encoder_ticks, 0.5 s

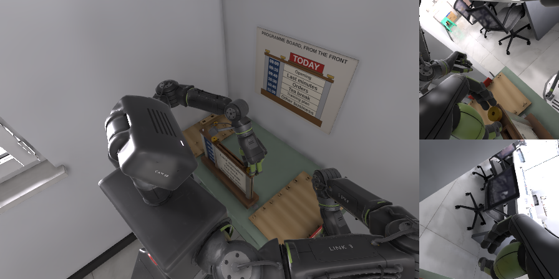R joints 102 45 -129 105 -82 104 -22, 334 -330 140, -38 5 -92, -32 -95 8, 13, tips 15 33 124, 24 61 125, 6 60 125, -10 40 66, -21 39 60. L joints 91 32 -87 113 110 -61 -32, 346 -6 256, 1 1 -100, 31 95 1, 26, tips 16 -26 124, 24 -67 125, 7 -68 125, -10 -41 56, -22 -42 51. Torso joints 427. Base. Camera -33 -295 939, 41 54 -73, 70 -70 -12
3209,2562,579,3245,1114,3235,1793,13,15,33,124,24,61,125,6,60,125,-10,40,66,-21,39,60,3078,2416,1058,3329,3295,1355,1682,26,16,-26,124,24,-67,125,7,-68,125,-10,-41,56,-22,-42,51,427,0,0,2048

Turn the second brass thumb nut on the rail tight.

3207,2561,578,3243,1113,3234,1792,13,15,33,124,24,61,125,6,61,126,-10,40,66,-21,39,60,3119,2446,1023,3528,2858,1363,2506,29,15,-25,124,24,-68,125,7,-68,125,-10,-40,62,-22,-40,56,427,0,0,2048
